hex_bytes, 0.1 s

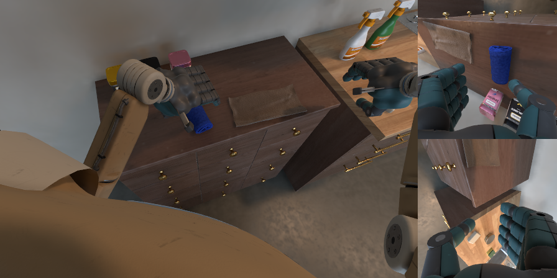R 493 518 473, 7 77 63, -11 -63 77, 57, tips 0 -43 181, 43 40 184, 14 40 184, -14 40 184, -43 40 184. L -51 538 442, 32 81 49, -82 50 -29, 99, tips 0 64 180, 43 -61 184, 14 -61 184, -14 -61 184, -43 -61 184. Camera 1613, 0 87 49, 100 0 0

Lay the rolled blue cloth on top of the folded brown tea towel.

800800800800800800A1B80080080080080080080080080080080080080080080081A82B86480080080077E8007C080080083A80080083A80080083A80080083A800
